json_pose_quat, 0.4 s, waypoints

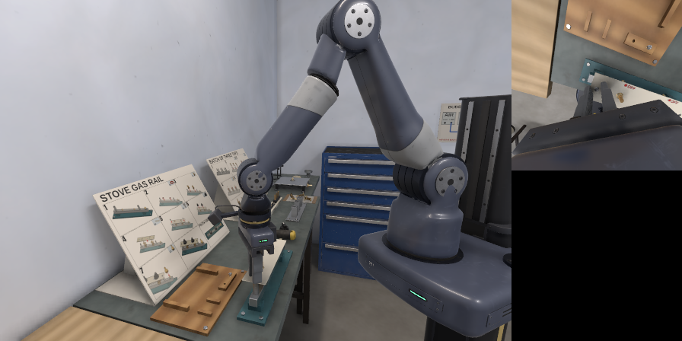R 447 -98 94, 1 0 -100, -7 -100 0, 18. Base. Camera 631 390 438, -36 -91 -20, -93 37 -2
{"arm": {"position": [0.447, -0.098, 0.094], "rotation": [0.000, 0.999, -0.033, 0.006], "gripper": 0.018}, "base": [0.000, 0.000, 0.000]}

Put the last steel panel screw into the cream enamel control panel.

{"arm": {"position": [0.447, -0.098, 0.104], "rotation": [0.001, 1.000, -0.028, 0.005]}}
